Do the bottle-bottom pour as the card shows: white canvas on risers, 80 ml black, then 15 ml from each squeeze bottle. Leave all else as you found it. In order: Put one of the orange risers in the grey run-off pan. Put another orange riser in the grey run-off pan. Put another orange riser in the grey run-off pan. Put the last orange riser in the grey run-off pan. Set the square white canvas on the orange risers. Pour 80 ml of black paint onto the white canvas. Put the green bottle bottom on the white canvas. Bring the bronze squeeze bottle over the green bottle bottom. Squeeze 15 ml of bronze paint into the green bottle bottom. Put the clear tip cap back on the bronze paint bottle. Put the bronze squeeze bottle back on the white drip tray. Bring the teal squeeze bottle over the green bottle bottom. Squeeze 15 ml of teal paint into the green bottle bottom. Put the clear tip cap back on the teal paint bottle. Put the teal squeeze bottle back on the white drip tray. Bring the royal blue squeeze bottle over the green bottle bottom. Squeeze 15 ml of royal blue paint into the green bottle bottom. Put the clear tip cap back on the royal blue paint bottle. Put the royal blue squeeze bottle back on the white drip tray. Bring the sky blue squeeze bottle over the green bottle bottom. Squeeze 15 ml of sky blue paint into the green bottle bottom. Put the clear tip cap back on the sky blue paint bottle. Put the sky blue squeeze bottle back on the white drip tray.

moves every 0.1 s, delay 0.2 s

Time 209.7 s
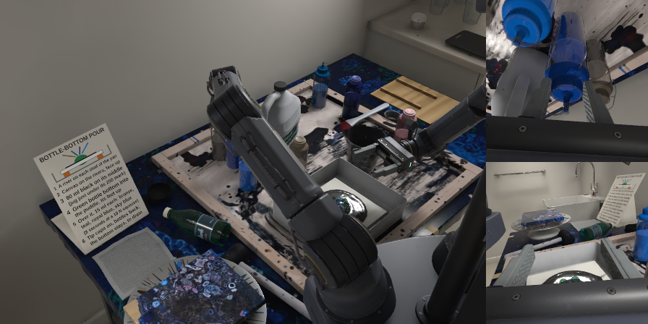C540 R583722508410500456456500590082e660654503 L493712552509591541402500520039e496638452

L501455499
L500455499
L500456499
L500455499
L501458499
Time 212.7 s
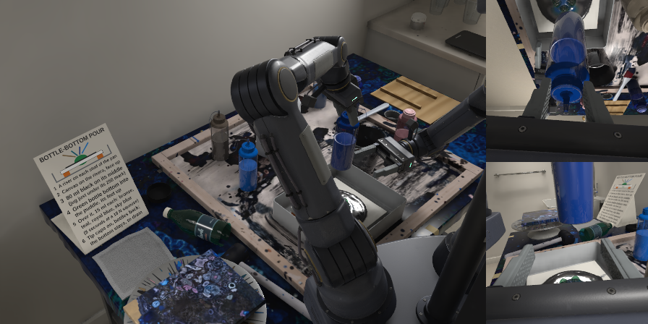C540 R584722508410500456456500590082e660654503 L570685502537591520452500588039e508611425

R476499487 L500538499
R471500484 L499538499
R471500484 L499536498e495512520
R471499485 L499520498e497508512
R473499485 L500506499e499504505
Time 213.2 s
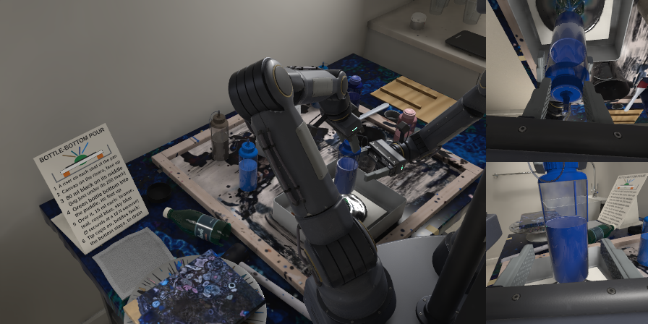C540 R574723503410500456456500590082e655654504 L570704501538590520452500588039e506616434

R484499490
hold
hold
R501500500500500500494
hold
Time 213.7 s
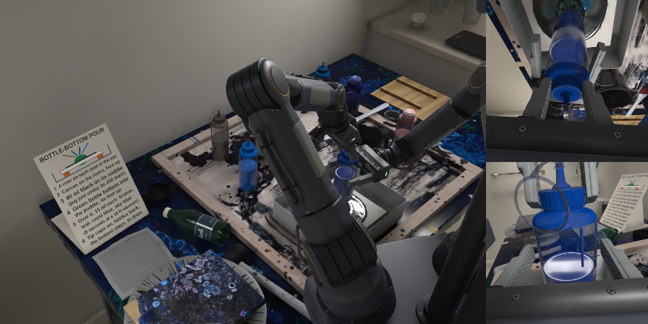C540 R564722498410500456456500590082e651655504 L570708501538590520452500588039e506617435

R500499499
hold
hold
R500499499501500500494
hold
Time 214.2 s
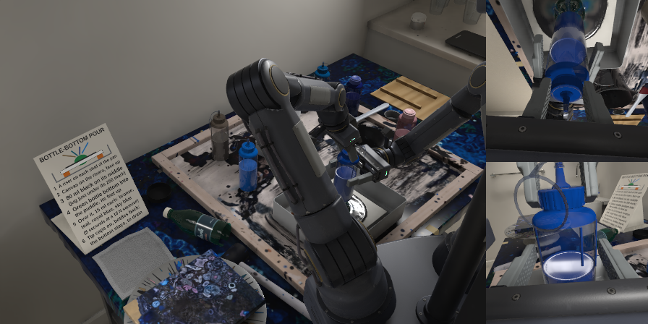C540 R564722499410500456456500590076e651655504 L570708501538590520452500588039e506617435

R500500499500499500494
hold
R500499499500500500494
hold
R501499498500500500494
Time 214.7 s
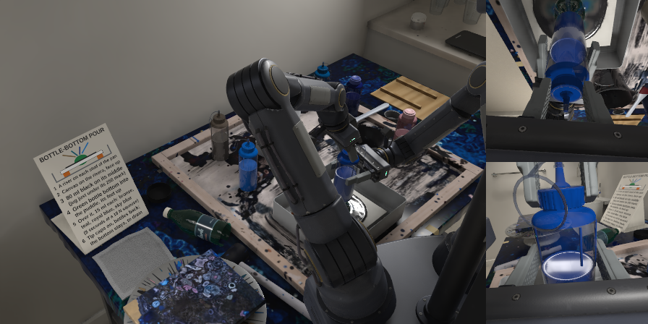C540 R564722499410500455455500590059e651655504 L570708501538590520452500588039e506617435

hold
L499499499
R500499499
R500499499500500500494
hold
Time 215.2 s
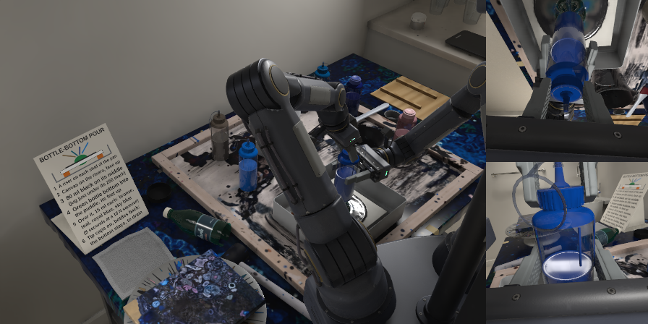C540 R564722499410500455455500590057e651655504 L570708501538590520452501588039e506617435

hold
L500500499500500501513
hold
hold
hold
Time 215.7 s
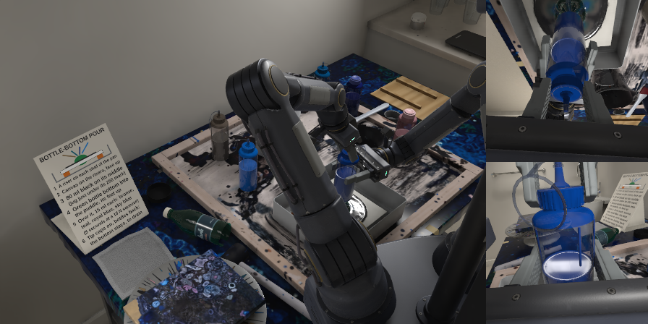C540 R564722499410500455455500590057e651655504 L570708501538591520452501588039e506617435

hold
hold
L500497499499500503500
L500494499496500508500
L501490499494500511500
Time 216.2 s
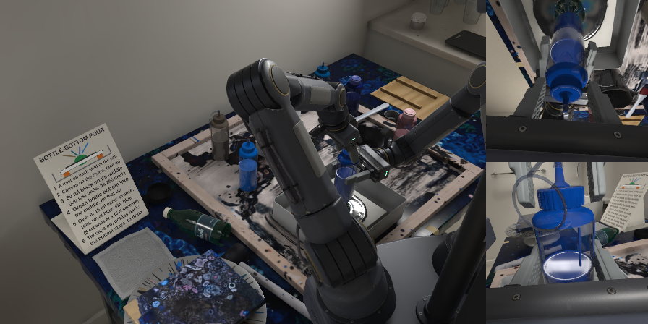C540 R564722499410500455455500590056e651655504 L570708501537591520452500588052e507616435

L501489499493500513500
L500490499493500513500
L499490499493500513500
L499490498493500513500
L500490498493500513500
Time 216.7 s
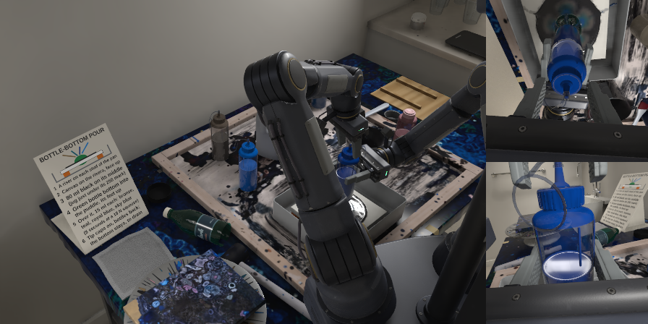C540 R565722499410500455455500590056e651655504 L570703501516598509453500588052e517614440

L500491499495500510500
L500495499
hold
L500499498500500500500
hold
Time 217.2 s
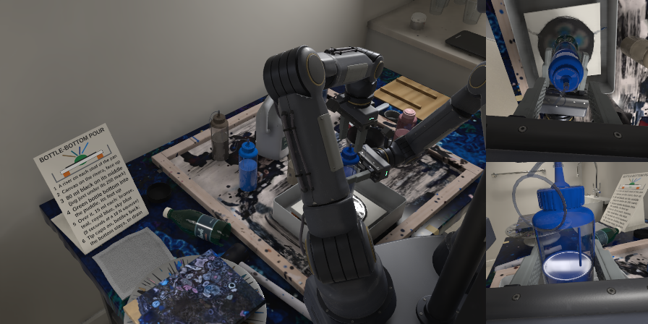C540 R565722499410500455455500590056e651655504 L570699501500600500452500588052e523615444

L500500499
hold
hold
L500500499
hold
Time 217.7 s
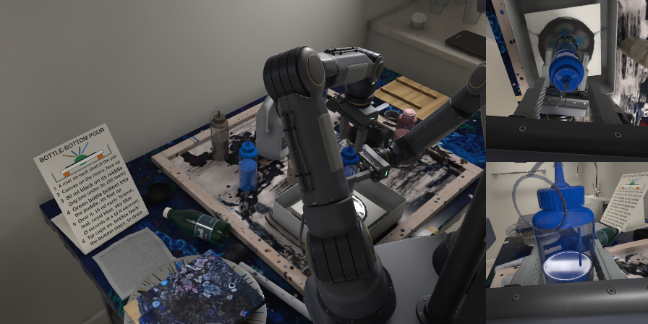C540 R565722499410500455455500590056e651655504 L570699501500600500452500588052e523615444

L500500499
hold
hold
L500500499500507500500
L500501499500513500500
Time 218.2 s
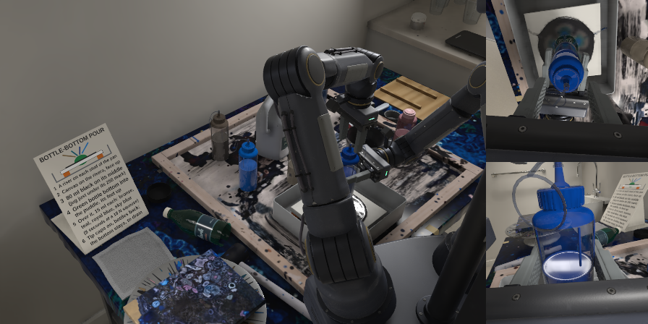C540 R565722499410500455455500590056e651655504 L570700501500600500452500588052e523615444

L500501500500516500500
L500501499500516500500
L500501499500516500500
L500501499500514500500
L501500499500509500500
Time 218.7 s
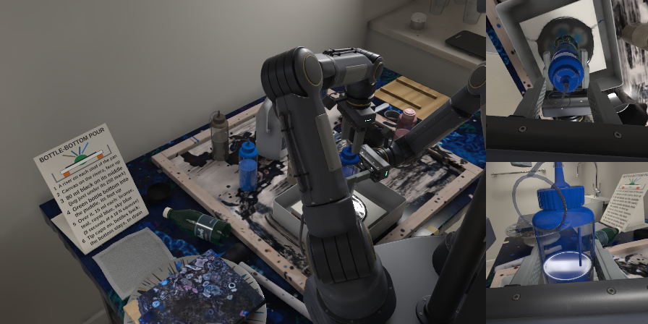C540 R565722499410500455455500590056e651655504 L570700502500600500478500598052e521616445

hold
L500499499
L499499499501500500460
L499499499501500500460
L500499499500500500460
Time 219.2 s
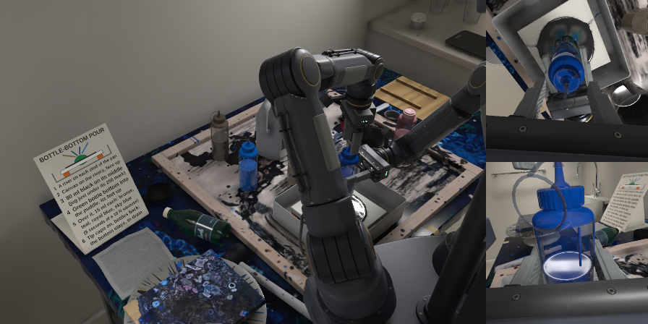C540 R565722499410500455455500590056e651655504 L570701502500600500486500599052e521617446

L500500499
L500500499500500500464
hold
hold
hold
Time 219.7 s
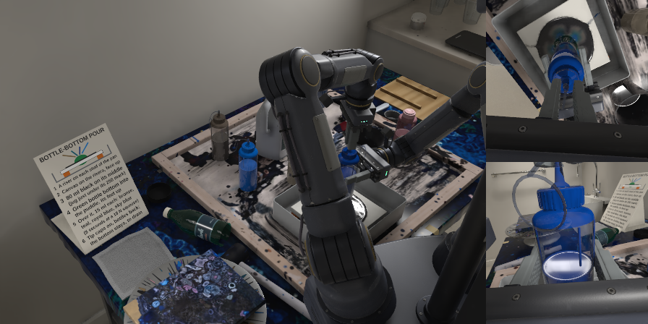C540 R565722499410500455455500590056e651655504 L570701502500600500486500599012e521617446

hold
hold
hold
hold
hold
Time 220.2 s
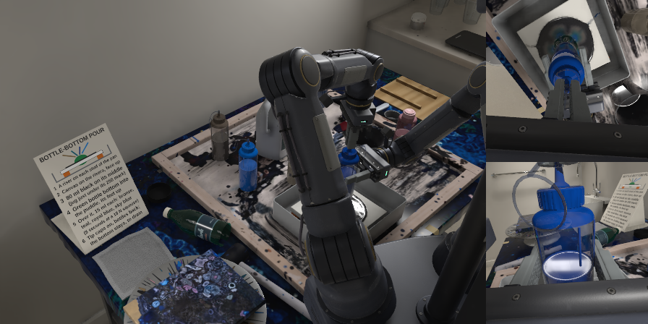C540 R565722499410500455455501590057e651655504 L570701502500600500487500599006e521617446

L500497499
L500493499
L500482499
L500469499
L500461498
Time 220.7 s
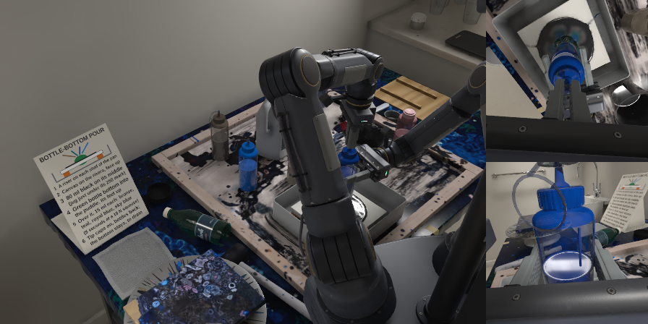C540 R565722499410500455455500590056e651655504 L570697502500600500486500599006e521616445

L500454499
L500453498
L500455498
L500473498
hold
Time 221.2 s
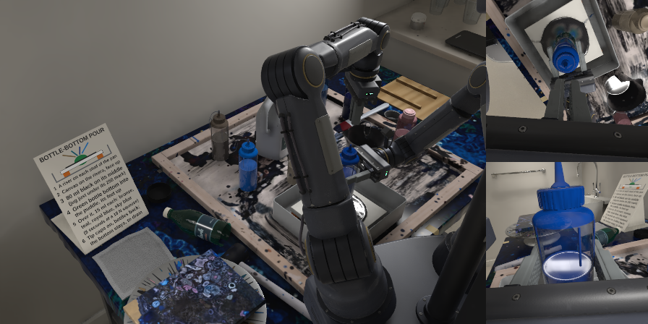C540 R565722499410500455455500590056e651655504 L570676502500600500486500599006e522612439

hold
L500500499
R500499499500500500508
hold
R500499499504500502500
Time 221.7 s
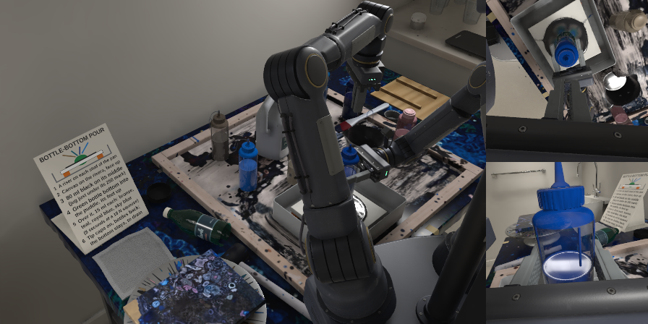C540 R565722499410500455455500590056e651655504 L570672502500600500486500599006e523611439

R500499499520500510500
R500499499537500519500
R500498498545500522500
R500499499547500523508
R500499499546500523500e513507500
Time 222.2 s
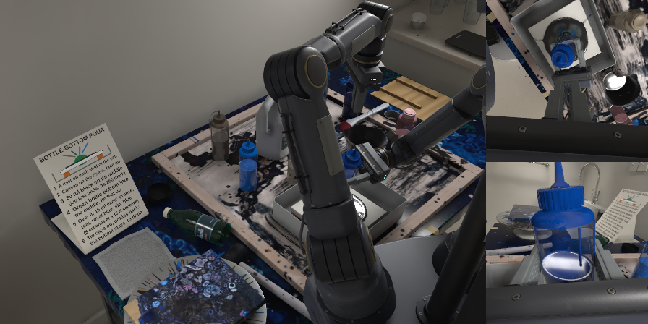C540 R565723499410500456460459582057e655657504 L570672502500600500486500599006e523611439

R500499499547500523508
R500499498547500523500
R500499498547500523500
R500499499548500524508
R500499499547500523500
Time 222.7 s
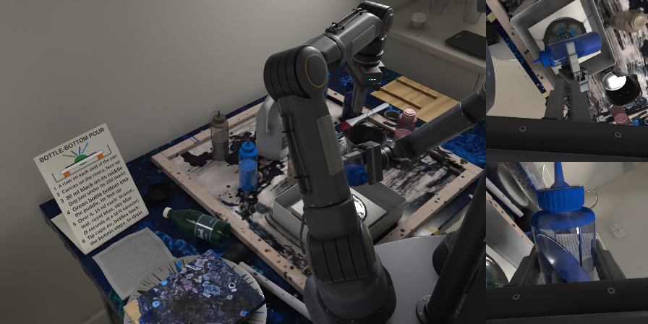C540 R565723498410500456497400507058e664662504 L570672502500600500486500599006e523611439

R500499499547500523500
R500499499547500523500
R500499499547500523500e512515498
R500498499547500523500
R499499499547500523500
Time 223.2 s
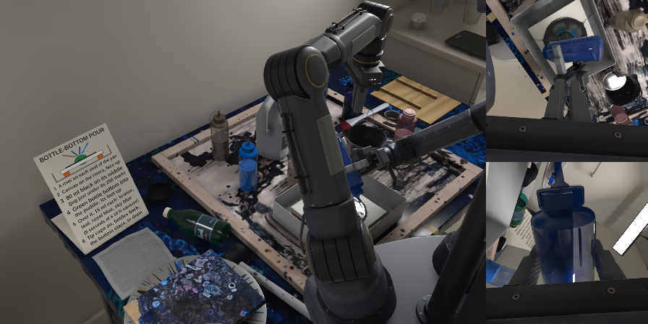C540 R565723499410500456535438430059e672671503 L570672502500600500486500599006e523611439

R500499499544500522500
R500499499527500514500
R500499499509500504500
hold
R499498498500500500500
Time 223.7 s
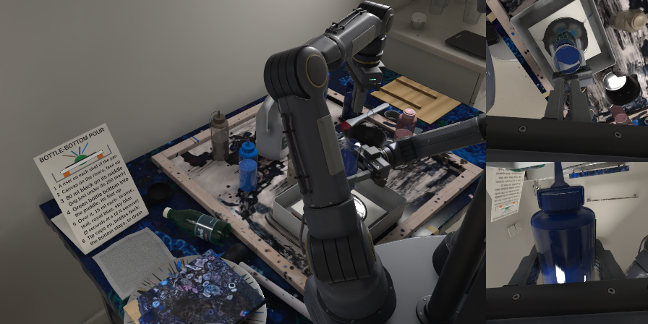C540 R565723499410500456544500410059e677678501 L570672502500600500486500599006e523611439

hold
R500499499
hold
hold
hold
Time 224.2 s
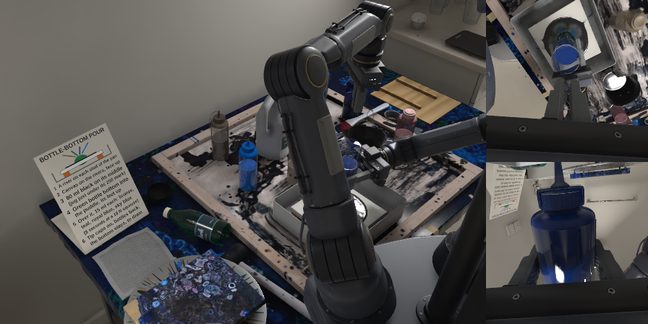C540 R565722499410500456544500410059e677678501 L570672502500600500486500599006e523611439

hold
hold
hold
hold
hold
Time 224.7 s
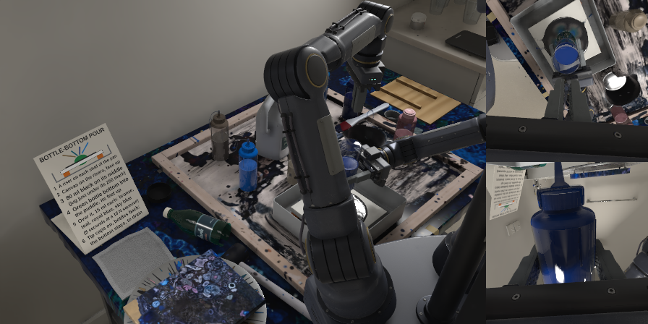C540 R565723499410500456544500410059e677678501 L570672502500600500486500599006e523611439

R500499499500500500506
hold
hold
hold
hold
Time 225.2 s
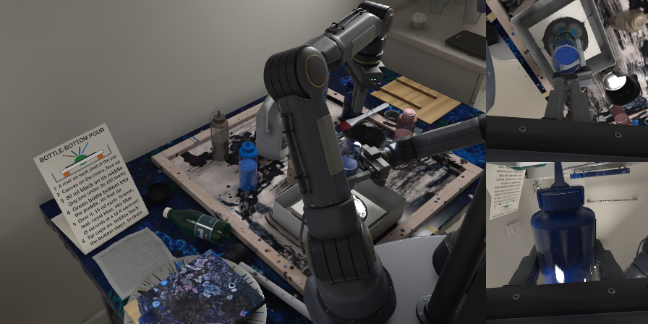C540 R565723499410500456544500410059e678678501 L570672502500600500486500599006e523611439

R499499498500500500506
hold
R499498499500500500506
R500498499
hold
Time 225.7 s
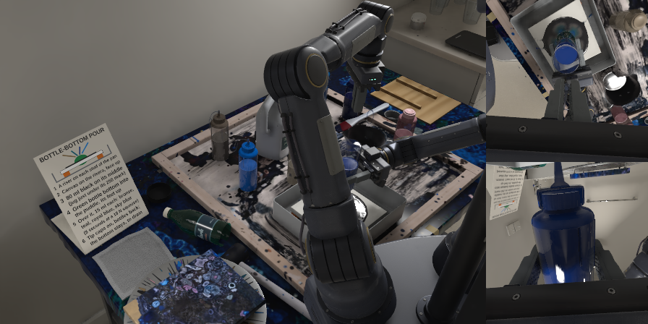C540 R565723499410500456544500410057e677678501 L570672502500600500486500599006e523611439

hold
hold
hold
hold
hold
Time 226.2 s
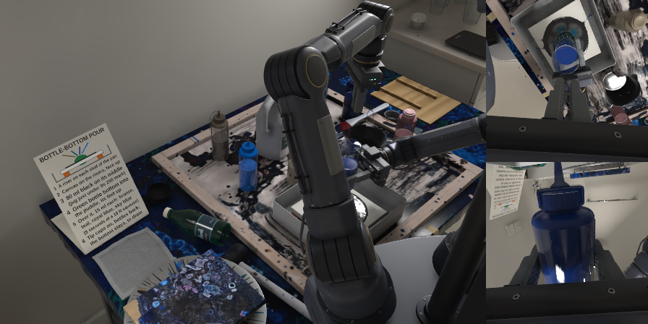C540 R565722499410500456544500410057e678678501 L570672502500600500486500599006e523611439

hold
hold
hold
hold
hold
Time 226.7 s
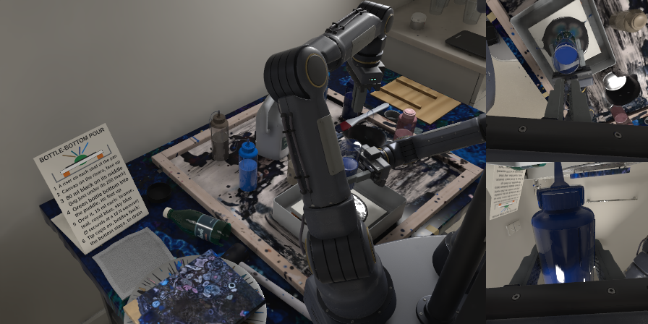C540 R565722499410500456544500410057e678678501 L570672502500600500486500599006e523611439

hold
hold
hold
hold
hold
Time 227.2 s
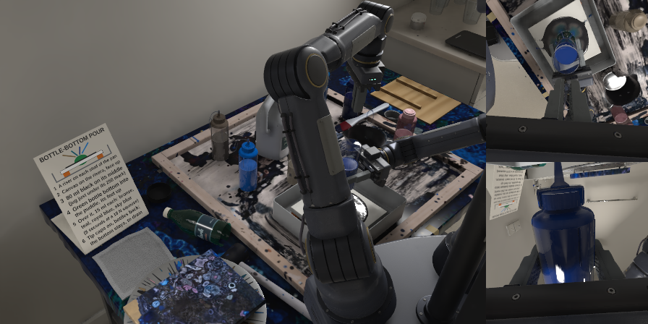C540 R565722499410500456544500410057e678678501 L570672502500600500486500599006e523611439

hold
hold
hold
hold
hold
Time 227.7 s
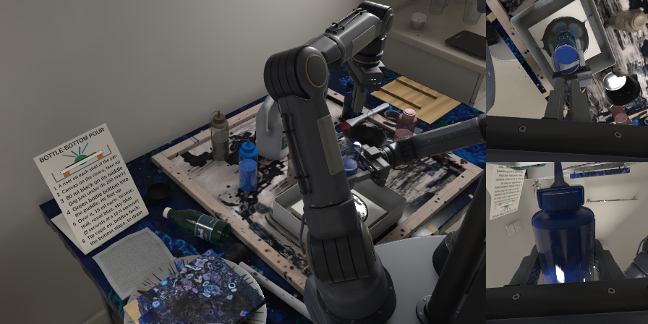C540 R565722499410500456544500410057e678678501 L570672502500600500486500599006e523611439

hold
hold
hold
hold
hold
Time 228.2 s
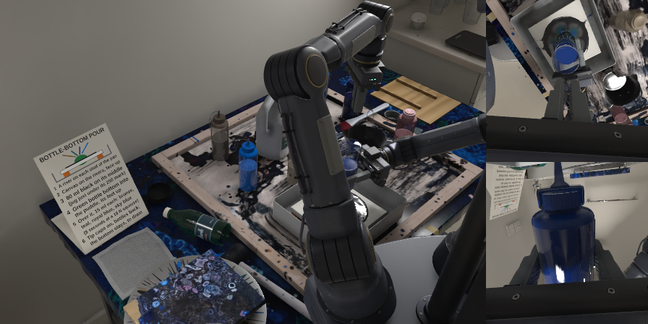C540 R565722499410500456544500410057e678678501 L570672502500600500486500599006e523611439

hold
hold
hold
hold
hold
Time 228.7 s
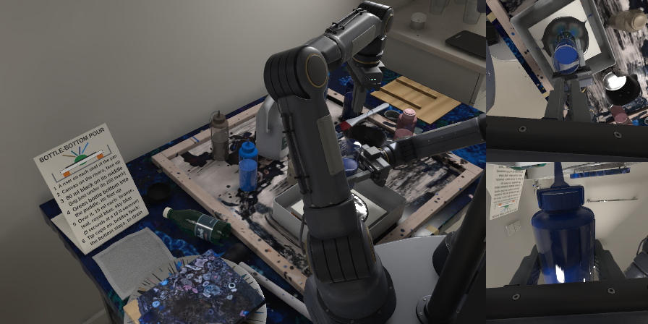C540 R565722499410500456544500410057e678678501 L570672502500600500486500599006e523611439

hold
hold
hold
hold
hold
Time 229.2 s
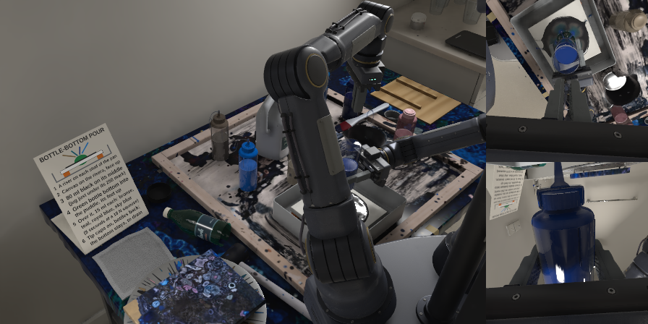C540 R565722499410500456544500410057e678678501 L570672502500600500486500599006e523611439

hold
hold
hold
hold
hold
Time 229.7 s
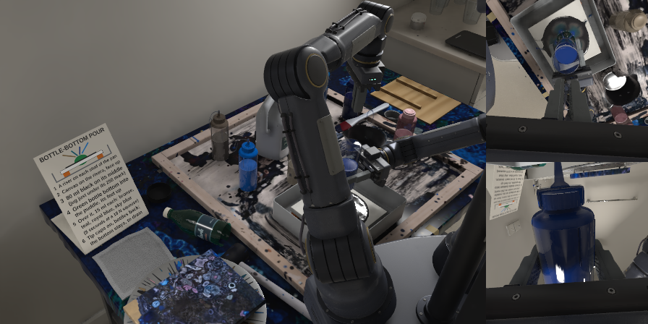C540 R565722499410500456544500410057e678678501 L570672502500600500486500599006e523611439

hold
hold
hold
R500499499500500500508
hold
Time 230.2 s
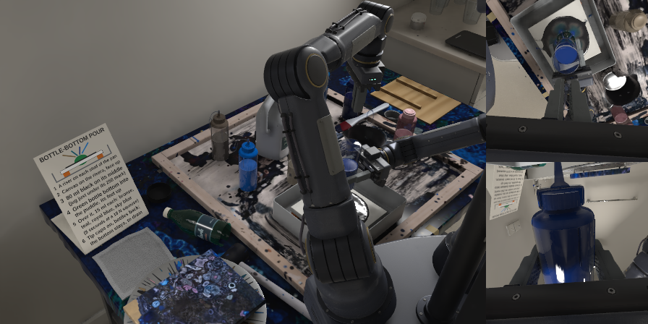C540 R565722499410500456544500410057e678678501 L570672502500600500486500599006e523611439

hold
R499499499497500498500
R499499499481500490500
R500499499463500482500
R500499499455500478508
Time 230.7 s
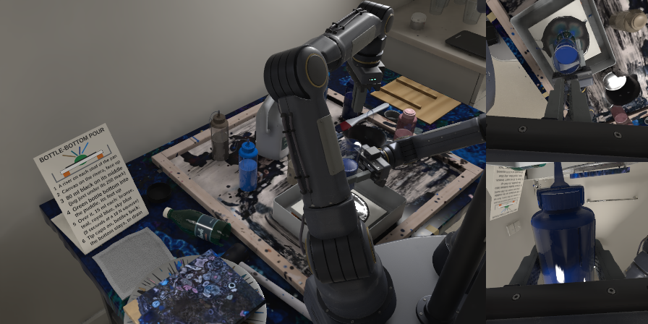C540 R565722499410500456544486411058e676676502 L570672502500600500486500599006e523611439

R499499498454500477500
R499499499454500477500
R500499499453500477508e482481503
R500499499453500477500
R499499498453500476500
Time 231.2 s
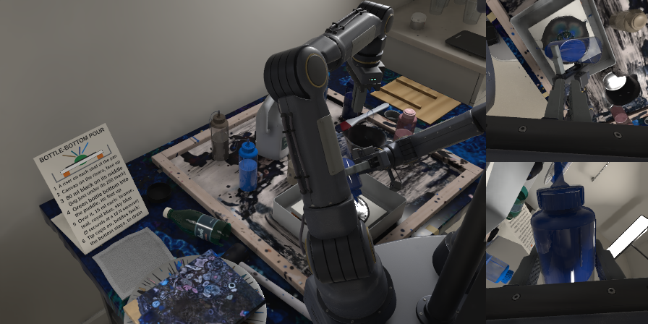C540 R565723499410500456524416451058e668667504 L570672502500600500486500599006e523611439

R499499499454500477500
R500498499453500477500
R500499499453500477500
R500499499454500477500
R499499499454500477508
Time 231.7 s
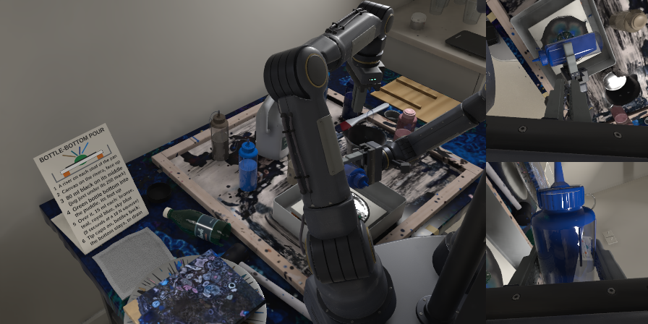C540 R565723499410500456478413544059e659659504 L570672502500600500486500599006e523611439

R499499499454500478500
R500499498453500477500
R500499499457500479500
R500498499473500486500
R500499499490500495500
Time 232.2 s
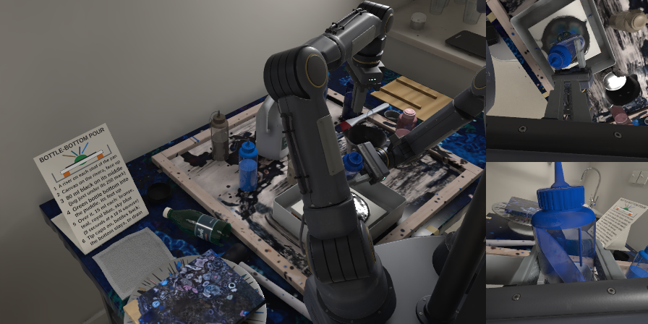C540 R565723498410500456456482588058e652655504 L570672502500600500486500599006e523611439

R500499499
hold
hold
hold
R500499499501500500504 L500518499500500500504
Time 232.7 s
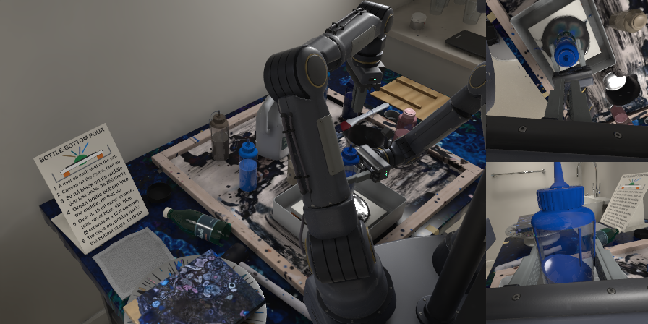C540 R565722499410500456456500590058e651655504 L570672502500600500486500599006e523611439

L500536499
R499499499500500500500 L499542499e494509511
L499540499
L500524499
R500499498500500500504
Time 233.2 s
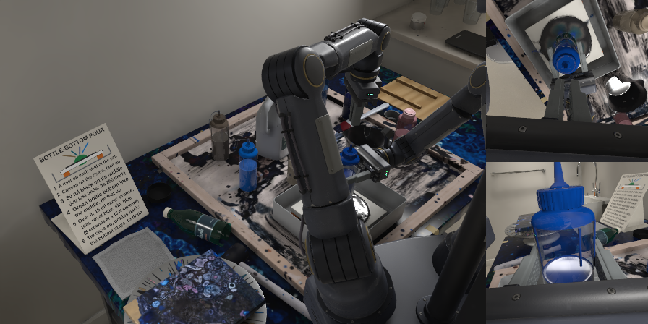C540 R564723499410500456456500590057e651655504 L570689502500600500487500599007e521614443

L500500498
hold
hold
hold
hold
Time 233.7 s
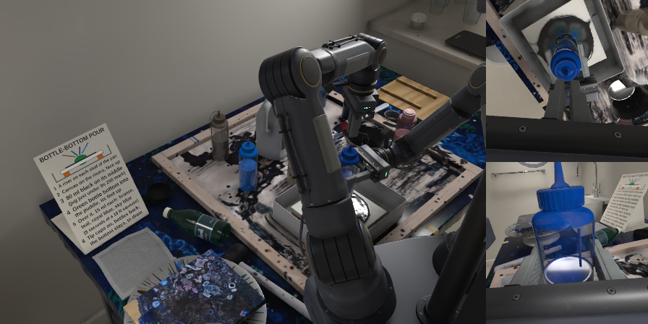C540 R564723498410500456456500590056e651655504 L570691502500600500486500599007e521615443

hold
L501498499
hold
hold
hold
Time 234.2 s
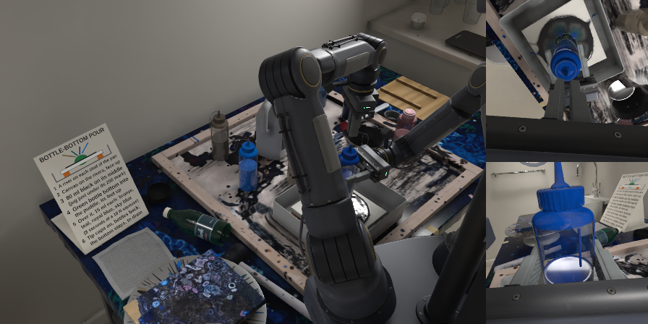C540 R564723498410500456456500590056e651655504 L570690502500600500486500599007e521615443

L499511498500500500490
L499521497
L500520498
L500513498
L500508498
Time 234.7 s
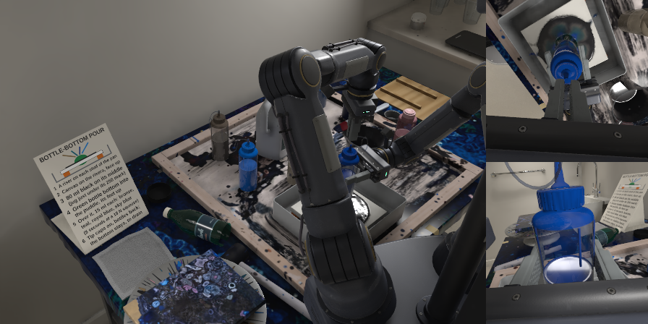C540 R564723498410500456456500590056e651655504 L570697501500600500486500599007e521616445

L500506498
L500505499
L499506499
L499506499
R500497499 L499506499
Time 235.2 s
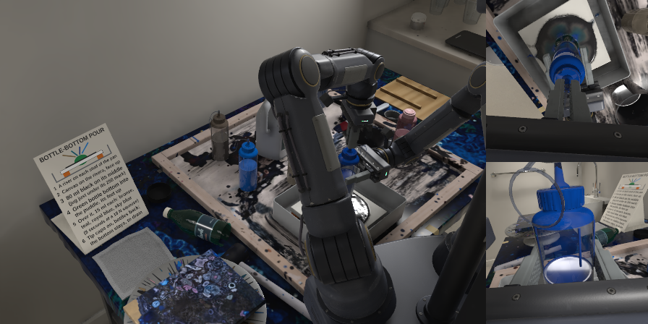C540 R564723498410500456456500590056e651655504 L570701501500600500486500599006e521617446

L500508499
R500496499 L499509498
L499509498
L499507498
L499504498
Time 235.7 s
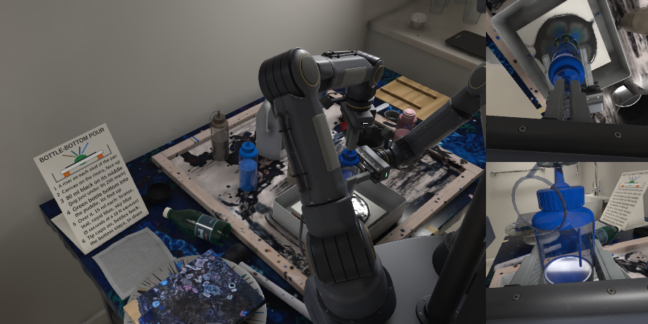C540 R565724499410501456456500590056e651655504 L570702501500600500486500599006e521617446

L499501498
L499498498
L499497498
L499498498
hold
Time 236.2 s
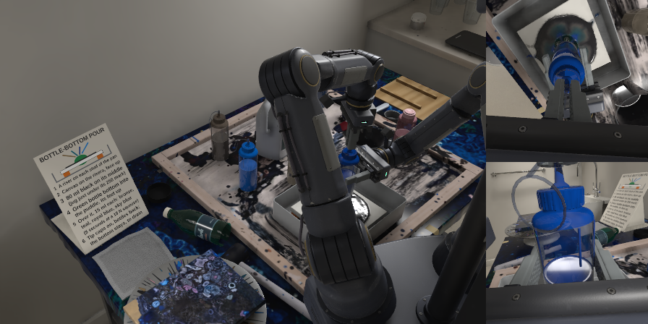C540 R564722498410500456456500590056e651654504 L570700501500600500486500599006e521617446

L500499499
hold
hold
hold
L500499498500500500540
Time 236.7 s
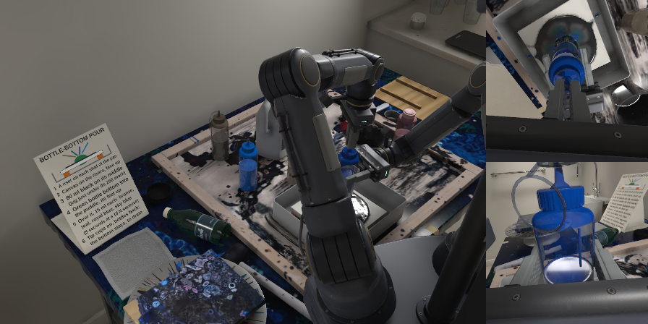C540 R564722499410500456456500590056e651654504 L570700501500600500486500599006e521617446

L500499498500500500540
L500499499500500500540
L500498499500500500540
L500499499500500499539
hold
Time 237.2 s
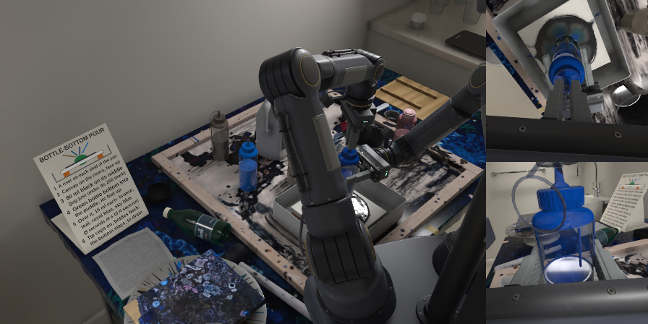C540 R565722499410500456456500590056e651655504 L570700501500600500486500599029e521617446

hold
hold
L500501498501497497500
L500505498503492492500
L500507498504490488500
